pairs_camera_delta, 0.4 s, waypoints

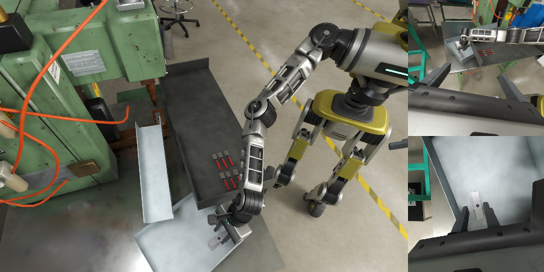R 57 327 729, -32 71 63, -49 -69 53, 34. L 483 71 527, -87 22 44, 14 -75 65, 110. Camera 1570, 0 -61 -80

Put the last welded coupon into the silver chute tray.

R: position x=+1 y=-58 z=-72 rotation rx=-1.3 ry=-1.6 rz=+2.7 grip=+9 | L: position x=+0 y=+0 z=+0
